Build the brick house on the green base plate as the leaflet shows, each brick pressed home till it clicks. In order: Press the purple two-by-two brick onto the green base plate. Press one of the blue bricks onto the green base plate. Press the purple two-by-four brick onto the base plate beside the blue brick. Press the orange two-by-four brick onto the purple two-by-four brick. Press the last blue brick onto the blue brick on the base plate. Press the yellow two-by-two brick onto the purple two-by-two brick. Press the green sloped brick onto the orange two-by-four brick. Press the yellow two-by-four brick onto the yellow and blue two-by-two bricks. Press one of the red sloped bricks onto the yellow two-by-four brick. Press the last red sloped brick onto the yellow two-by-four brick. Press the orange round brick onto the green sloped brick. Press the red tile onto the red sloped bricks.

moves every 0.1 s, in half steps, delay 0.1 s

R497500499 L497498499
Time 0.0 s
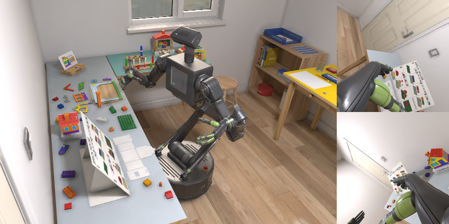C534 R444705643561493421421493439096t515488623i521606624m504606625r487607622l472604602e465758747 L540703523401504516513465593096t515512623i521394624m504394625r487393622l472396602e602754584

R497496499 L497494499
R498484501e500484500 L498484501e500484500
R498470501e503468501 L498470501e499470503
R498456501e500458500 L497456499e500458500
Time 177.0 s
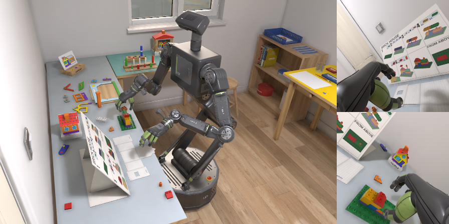C534 R433743625487599499408488463055t515512624i524581625m506581625r490540563l479539557e476742693 L474743535459583463553555565057t515490624i523417626m507417625r490460566l479461559e580729549

R471500591477498530500l500500502 L526506414508496465500
R466502599481498533500 L524506412510502466500
R463502601488498535500r500500501 L527508408513508466500
R463502601493500536500 L527510406514512468500
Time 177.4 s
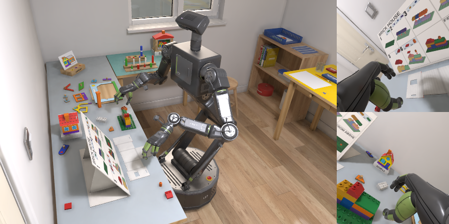C534 R424743648463591483415459466055t515512624i524581625m506581625r490540566l478539560e490733732 L481746513485594469565533569057t515490624i523417626m507417625r490460566l479461559e580716536

R464502598502502535500e561440591 L531510405515516473500
R464502596510504532500 L537510406517522476500
R467504586510504532500 L545512410518526480500
R473504573508504533500 L549514417519528485500
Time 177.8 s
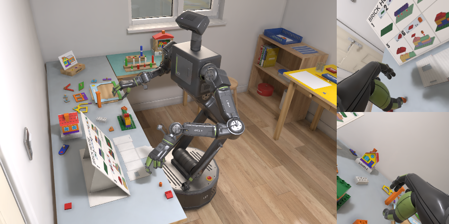C534 R417743666444582487426443465055t515512624i524581625m506581625r490540566l478539560e500723745 L488748495499598480577513562057t515490624i523417626m507417625r490460566l479461559e583706530

R482504554504504527500 L552522425519528489500
R490504534503502518500 L551528433520528494500
R494502516501500509500 L544536448520526494500
R496500505 L533538463518520495500
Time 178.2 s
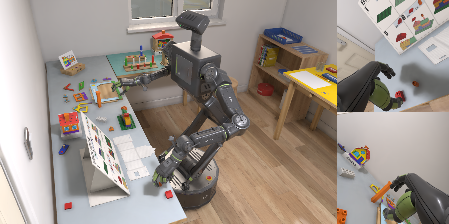C534 R413743676430571490436432464055t515512624i524581625m506581625r490540566l478539560e515723745 L501754479504600496589498545057t515490624i523417626m507417625r490460566l479461559e586696526

L518534480512512496500
L509522492506506498500
L503510498
hold
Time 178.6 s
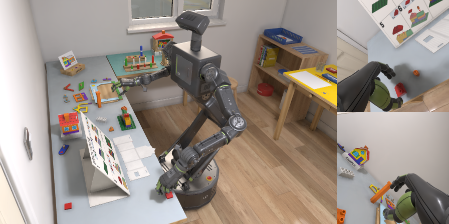C534 R413743676430571490436432464055t515512624i524581625m506581625r490540566l478539560e515723745 L504759476506600502592494539057t515490624i523417626m507417625r490460566l479461559e583698526

hold
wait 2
L499500503
R498500501 L498500504
hold
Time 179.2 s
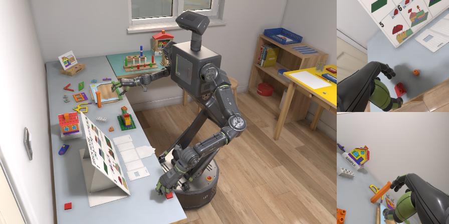C534 R413743676430571490436432464055t515512624i524581625m506581625r490540566l478539560e515724745 L504760476506600502592494539057t515490624i523417626m507417625r490460566l479461559e583699527

hold
hold
L503508501t500494500i500505500m500505500
L507518500498498501500
R500500500 L507524500t500495500i500505500m500505500
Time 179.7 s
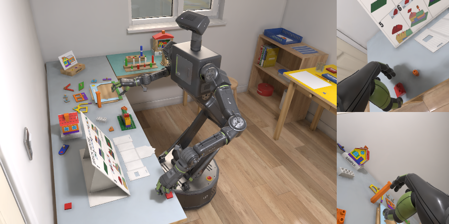C534 R412743676430571490436432464055t515512624i524581625m506581625r490540566l478539560e515724745 L504761476506600502592494539051t515487624i523420626m507420626r490460566l479461559e584699527

L504522499t500496500i500505500m500505500
L500518500t500496500i500505500m500505500
L500510500t500496500i500506500m500505500
Lt500496500i500506500m500505500
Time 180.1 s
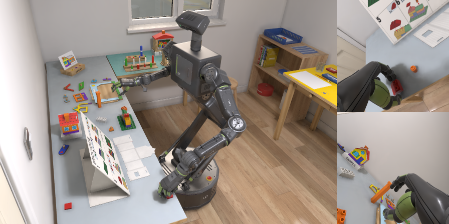C534 R413743676430571490436432464055t515512624i524581625m506581625r490540566l478539560e515724745 L505766476505600502591495540040t515481624i523426626m507426625r490460566l479461559e583701528

Lt500497500i500506500m500505500
L498498501t500496500i500506500m500505500
Lt500496500i500506500m500506500
Lt500501500i500501500m500506500
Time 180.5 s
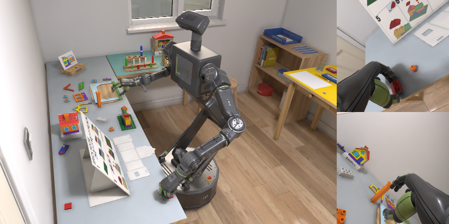C534 R413743676430571490436432464055t515512624i524581625m506581625r490540566l478539560e515724745 L505766476505600502591495540030t515478624i523433626m507432626r490460566l479461559e583701528

Lt500497499i500503499m500502499
Lt501488498i499506498m499503498r500499498l500500499
Lt501480496i499509498m499506497r500500497l501500497
Lt502479495i499510497m499508497r500500497
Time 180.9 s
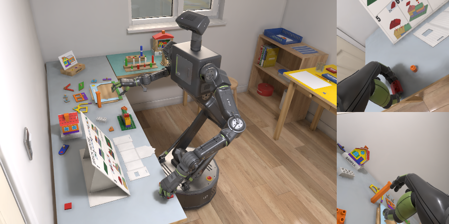C534 R413743676430571490436432464055t515512624i524581625m506581625r490540566l478539560e515724745 L505766476505600502591495540027t515477624i523435625m506434625r490460565l478461559e583701528

Lt502479495i499512497m500510497r500500497l501499497
L498496501r500500497
L498480504498500501500r500500497l500500498
L497462509494500502500t502479494r500500497l500500498
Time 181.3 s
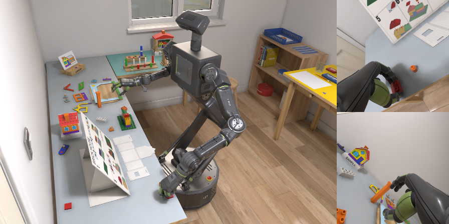C534 R413743676430571490436432464055t515512624i524581625m506581625r490540566l478539560e515724745 L505766476505600502591495540026t515476624i524436626m506435626r490460561l479460555e583701528

L491448528487500506500
L481446550479500512500r500499497l500499498
L472462575475500517500
L462480592474502523500
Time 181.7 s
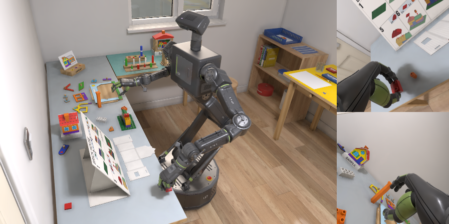C534 R413743676430571490436432464055t515512624i524581625m506581625r490540566l478539560e515724745 L502756483499599489592505540026t515476624i524435626m507435626r490459558l479460553e593694528

R498500501 L455488604476502524500m499510496r500499499l500499499
L453488604477502526500
L453488604479502529500
L455488600482502530500i498512496r499499499
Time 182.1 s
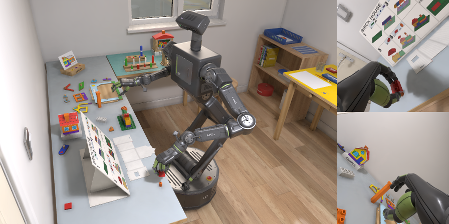C534 R413744676430571490436432464055t515512624i524581625m506581625r490540566l478539560e515724745 L493753502483595474590526535026t515476624i524435626m506435626r490458557l478459552e597700532

L456488598486504532500
L455488597487504534500
L456488594491504533500
L454488595494506531500
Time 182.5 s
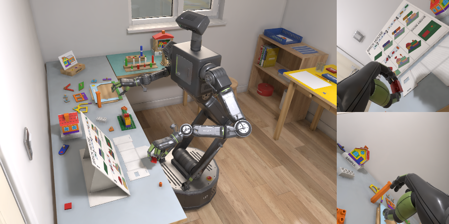C534 R413743676430571490436432464055t515512624i524581625m506581625r490540566l478539560e515724745 L483751523461585465582549529026t515477624i524436626m506435626r490458556l478459551e597720547

L454490595501506526500
L452492596508508519500e468550563
L453490594517508503500
L450486593523508491500
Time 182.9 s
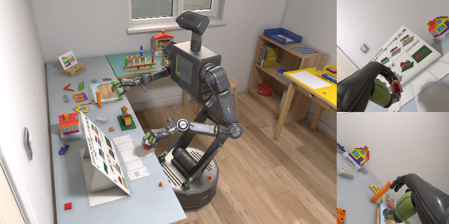C534 R413744676430571490436432464055t515512624i524581625m506581625r490540566l478539560e515724745 L471749547444577469573564526026t515477624i524436626m506435626r490458556l478459551e590736566

L447486593526508482500
L447488593524508478500
L449488594523506477500
L450488596520504476500
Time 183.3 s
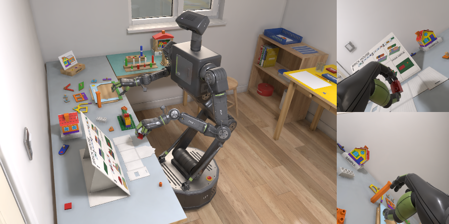C534 R412744676430571490436432464055t515512624i524581625m506581625r490540566l478539560e515724745 L462747565452586484580550532026t515477624i524436626m506435626r490458556l478459551e576740567

L449488594518504473500e381508532
L447488595516504470500e369488511
L447486595512504468500e361470497
L449488594509504467500e361456499
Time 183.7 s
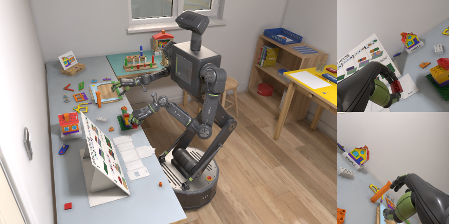C534 R412744676430571490436432464055t515512624i524581625m506581625r490540566l478539560e515724745 L450745590472596499590526536026t515477624i524436626m506435626r490458556l478459551e543740573

L451490590507502464500e370450523
L455492582504502463500e381444529
L467500562501502470500e410448518
L480512538500502478500e443462506
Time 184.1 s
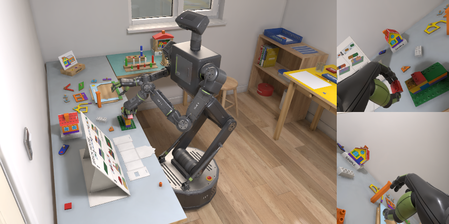C534 R412744676430571490436432464055t515512624i524581625m506581625r490540566l478539560e515724744 L440743609498600502594501535026t515477624i524436626m506435626r490458556l478459551e518729577

L491516518e472478498
L498514504501500497500e492490491
hold
hold
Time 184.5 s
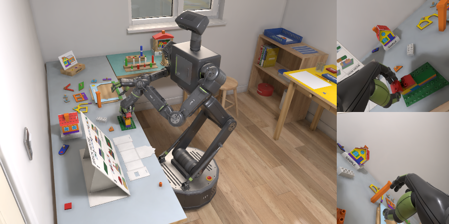C534 R412744676430571490436432464055t515512624i524581625m506581625r490540566l478539560e515724745 L439746612506600502594494535026t515477624i524436626m506435626r490458556l478459551e515726576

hold
hold
hold
L502498496
hold
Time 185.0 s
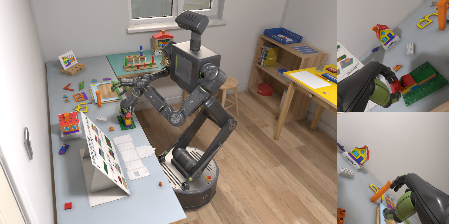C534 R412744676430571490436432464055t515512624i524581625m506581625r490540566l478539560e515724745 L439747612505600502594494535026t515477624i524436626m506435626r490458556l478459551e515726576

hold
hold
L500500500
L500502500e494492492
L498504501e494488487
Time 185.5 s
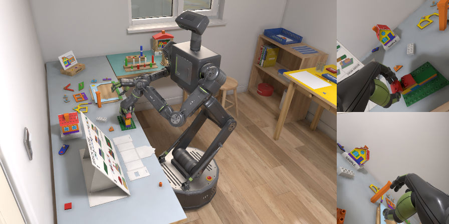C534 R412744676430571490436432464055t515512624i524581625m506581625r490540566l478539560e515724745 L439747612506600502594494535026t515477624i524436626m506435626r490458556l478459551e515725575

L498504501500498500500e492488489
L498504501e493490490
L498504501t503479494m500509496r500499500e494490492
L498504501e494490492
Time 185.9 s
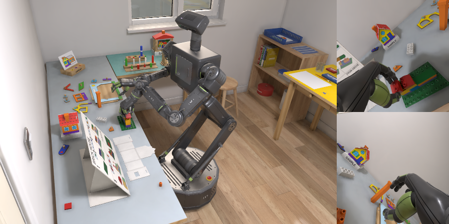C534 R412744676430571490436432464055t515512624i524581625m506581625r490540566l478539560e515724745 L438748613505600502593494535026t515477624i524436626m506435625r490458556l478459551e513723573

L497504499501498502500e494490492
L497504499e494490492
L498502501e493490493
L499502503e493490493
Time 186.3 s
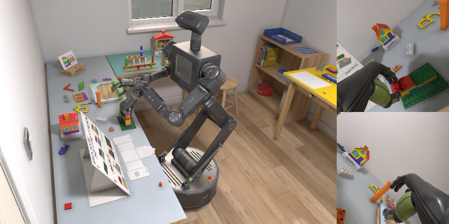C534 R412744676430571490436432464055t515512624i524581625m506581625r490540566l478539560e515724744 L437749613505600502593495536026t515477624i524436626m507435625r490457556l478459551e512721571

L500502500500498500500e493490493
L500504500
L502506499
L502504499
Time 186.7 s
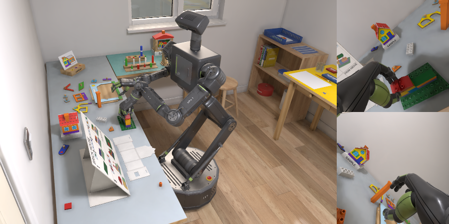C534 R412744676430571490436432464055t515512624i524581625m506581625r490540566l478539560e515724745 L437750613505600502593495537026t515477624i524436626m507435625r490457556l478459551e511720570

L502502499
L502504499
L502506499
hold
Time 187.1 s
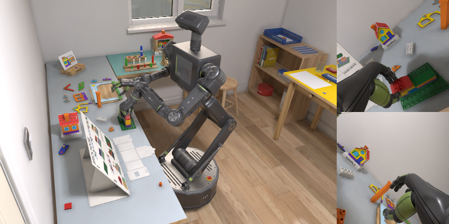C534 R412744676430571490436432464055t515512624i524581625m506581625r490540566l478539560e515724745 L437751613504600502593495537026t515477624i524436626m507435625r490457556l478459551e512720570

hold
L502508499506500501500t503475492i498514495m499510496
L503512498509500503500t504464487i497519493m499515494
L503514498t505463486m499515494
L502516499t505463486i497519493
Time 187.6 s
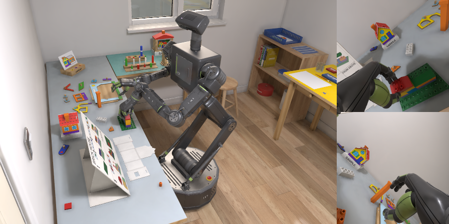C534 R412744676430571490436432464055t515512624i524581625m506581625r490540566l478539560e515724745 L437751613503600506593495537025t515476624i524436625m506436625r490457556l478459551e513721569

L502518499
L502518499
L502520499
L502520499501500497500
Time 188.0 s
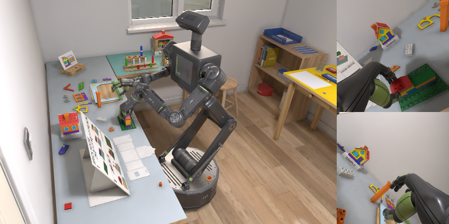C534 R413743676430571490436432464055t515512624i524581625m506581625r490540566l478539560e515724745 L437752613502600506593496537025t515476624i523436625m506436625r490457556l478459551e513722569

Lt504463486m499516493
hold
L503518498t503472491i498514495m500512495
L503514498t501490498i500505499m500504499
L503508498t500501500i500499500m500499500
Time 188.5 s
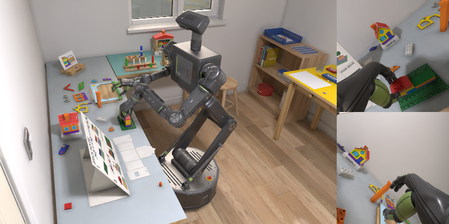C534 R412744676430571490436432464055t515512624i524581625m506581625r490540566l478539560e515724745 L437752613503600507593495537026t514477624i523436625m506435625r490457556l478459551e513722569

L503504498t500503500i500497500m500497500
L503496498t500504500i500495500m500495500
L503478498t501507500i500489500m500490500r500502503l500501501
L505462489501500504500t501503500i500491500m500492501r500503504l501502506
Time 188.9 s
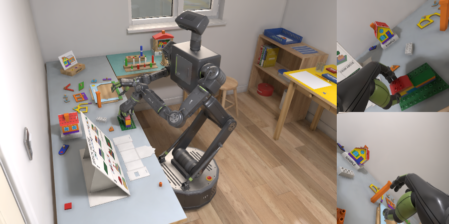C534 R412744676430571490436432464055t515512624i524581625m506581625r490540566l478539560e515724745 L437751613504600507593494537038t515482624i523429626m506429625r490458557l478459552e513721569

L509456467502502513500i500495500r500502507l501502505
L517458440503504522500t500498500m500499500l500501502e543500436
L523474414504506527500r500500504l500500502e572504418
L527490399505506528500e593508416
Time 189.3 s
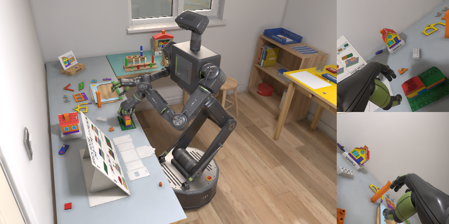C534 R412744676430571490436432464055t515512624i524581625m506581625r490540566l478539560e515724745 L439743601490599508594507534042t515482624i523424626m506424625r490460564l478461556e522721557

L526500394502506528500r500500502e603504424
L526504394499504527500l501500502e606498431
L527504396497502527500
L529508397495500528500
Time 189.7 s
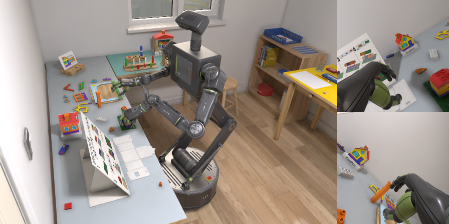C534 R412744676430571490436432464055t515512624i524581625m506581625r490540566l478539560e515724745 L444743579470595509591526531042t515482624i523424626m506424625r490460566l479461559e544721542

L532512400490494531500
L537516406487488531500
L542518413485482527500
L543518419483476524500e579516518
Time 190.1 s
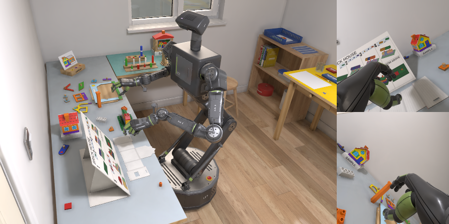C534 R412744676430571490436432464055t515512624i524581625m506581625r490540566l478539560e515724745 L451746557450587497581548534042t515482624i523424626m506424625r490460566l479461559e566722539

L547518424481472518500
L551516426484470511500
L554514424489472498500
L553510422495472486500
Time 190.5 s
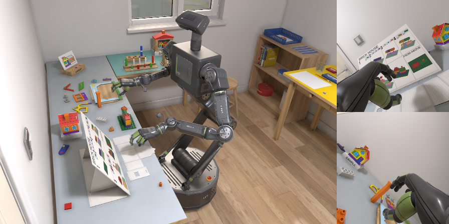C534 R412744676430571490436432464055t515512624i524581625m506581625r490540566l478539560e515724745 L462749541446581477569558543042t515482624i523424626m506424625r490460566l479461559e579724543

L552506420500474476500e517462469
L553506422506478469500e512450458
L554502416509484467500
L556504415512488468500
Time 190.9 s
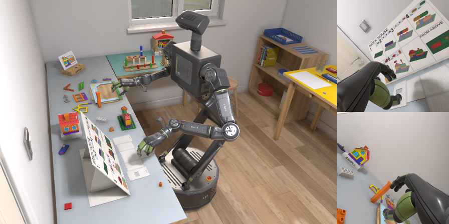C534 R412744676430571490436432464055t515512624i524581625m506581625r490540566l478539560e515724745 L474751523468591472571542556042t515482624i523424626m506424625r490460566l479461559e583714535

L555502411514492468500
L554504409517498471500
L552510410521502474500
L551518416523504477500
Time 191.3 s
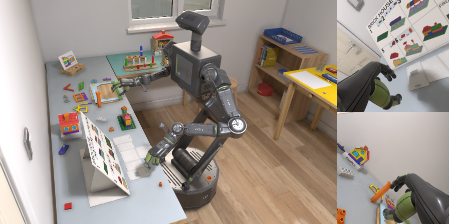C534 R412743676430571490436432464055t515512624i524581625m506581625r490540566l478539560e515724745 L487752503489598483576519562042t515482624i523424626m506424625r490460566l479461559e587700528

L540526431525504483500
L528532449522504487500
L516528470516502491500
L506520488508502494500
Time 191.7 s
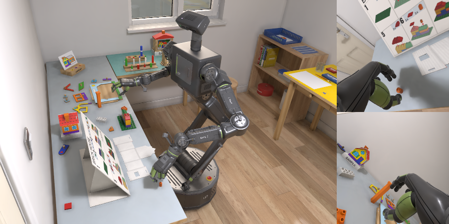C534 R412744676430571490436432464055t515512624i524581625m506581625r490540566l478539560e515724745 L494758492499600499579501562042t515482624i523424626m506424625r490460566l479461559e586696526

L502510499
hold
hold
L500498500
L500500500t500495500i500506500m500505500
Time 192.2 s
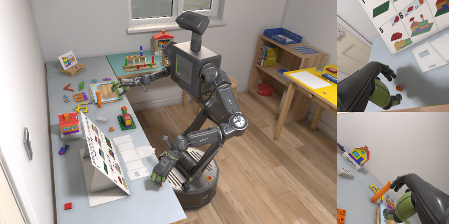C534 R412744676430571490436432464055t515512624i524581625m506581625r490540566l478539560e515724745 L494760492500600500579500561042t515482624i523424626m506424625r490460566l479461559e585697526

L501510497500498500500t500489500i500512500m500511500
L501522497t500489500i500513500m500511500
L500528500t500490500i500513500m500512500
L500526500t500490500i500506499m500507500
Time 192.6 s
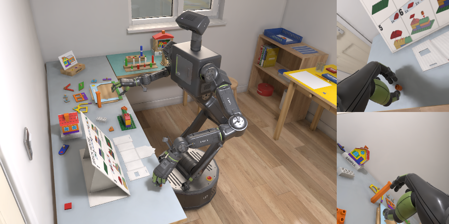C534 R412744676430571490436432464055t515512624i524581625m506581625r490540566l478539560e515724745 L495763491500600500579500562020t515471624i523437626m506435625r490460566l479461559e585698527

L500520500t500497500i500505499m500505500
L500512500t500501500i500501500m500501500
Lt501492497i499506499m500504498r500500499l500500499
Lt502480493i498510497m500508496r500500497l500500497
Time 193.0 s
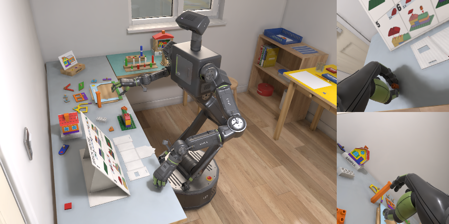C534 R412744676430571490436432464055t515512624i524581625m506581625r490540566l478539560e515724745 L495767491500600500579500562009t515467624i523443625m506441625r490460566l479461559e584700527

Lt503474489i498513494m499512494
Lt502483493i499509496m500508496r500500497l501499497
Lt502485494r500500497
Ll501499498
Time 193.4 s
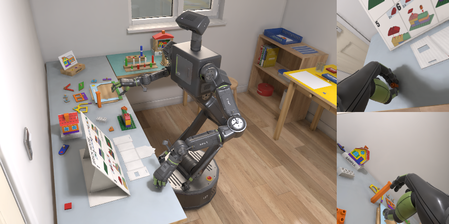C534 R412744676430571490436432464055t515512624i524581625m506581625r490540566l478539560e515724745 L495767491500600500579500562006t516464623i524444625m506442624r490460562l479460555e584700527

Lr500500497l500500498
hold
Lr500499497l500500498
hold
L497498502
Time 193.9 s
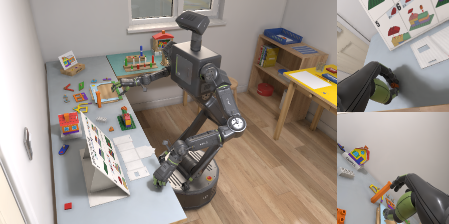C534 R412744676430571490436432464055t515512624i524581625m506581625r490540566l478539560e515724745 L495767491500600500579500562006t516465623i524444625m507442624r490459558l479460553e584700527

Lr500499498l500499499
hold
hold
L499480506498500501500r500498499l500499499
L496460512495500503500
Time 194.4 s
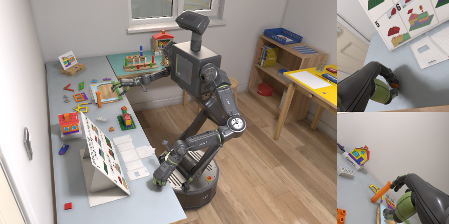C534 R412744676430571490436432464055t515512624i524581625m506581625r490540566l478539560e515724745 L494767491500600500579500562006t516465623i524444625m507442624r490458556l478459551e584700527

L491444528489502508500
L483440549482504513500
L471452574478504518500
L462468592479506522500t502483494e508520511
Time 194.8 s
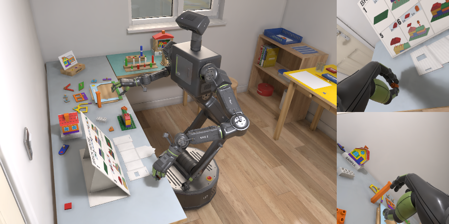C534 R412743676430571490436432464055t515512624i524581625m506581625r490540566l478539560e515724745 L491756498493599490579512560006t516465623i524444625m507442624r490457556l478458551e589698528

L458476600480506524500t502481492i497510496m499510495e500536517
L456476598481506525500t503478491i497511495m499511494e494550523
L456476601483506529500t503477490i497512495m499512494e489560530
L458478600487508526500t503477491e485566535
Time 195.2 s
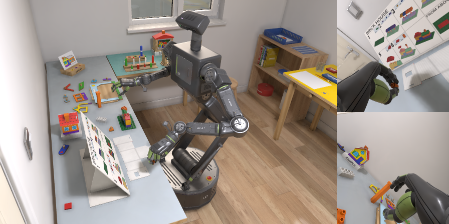C534 R412744676430571490436432464055t515512624i524581625m506581625r490540566l478539560e515724745 L482750519474594476578535552006t516464623i524444625m506442624r490457556l478458551e588708533

L458480597489508527500e481568543
L457482596492508527500e479568546
L457484596496508529500e478566552
L456484598499510530500
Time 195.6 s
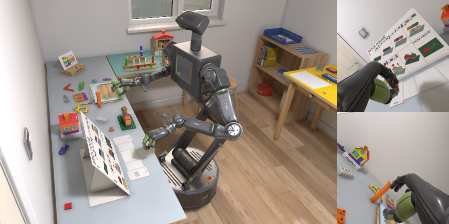C534 R412744676430571490436432464055t515512624i524581625m506581625r490540566l478539560e515724745 L472746541455585472572553545005t516464623i524444625m506442624r490457556l478458551e583722543

L458486597501510529500
L455488597504512527500
L454490595509512513500e454542546
L453490594514512500500e435532533
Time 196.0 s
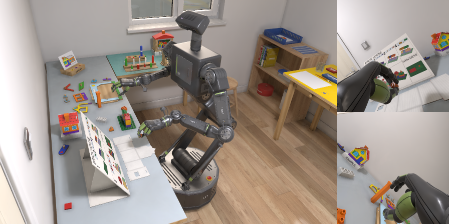C534 R412744676430571490436432464055t515512624i524581625m506581625r490540566l478539560e515724745 L463744560438575477564565541005t516464623i524444625m506442624r490457556l478458551e579732553

L450488593518512487500e417526528
L451490595518512477500e402520531
L450492596515510473500e391514539
L450494596514510471500e386508550
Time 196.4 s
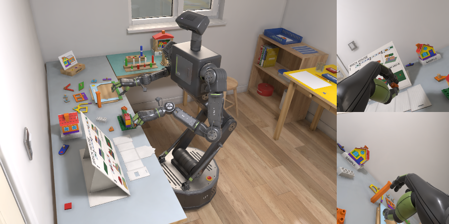C534 R412744676430571490436432464055t515512624i524581625m506581625r490540566l478539560e515724745 L453742581443581491572555543005t516464623i524444625m506442624r490457556l478458551e562738561

L450494596510510469500e386500557
L448494597507508468500e385492565
L449496599506508469500e387480569
L450498600503508469500e384460551
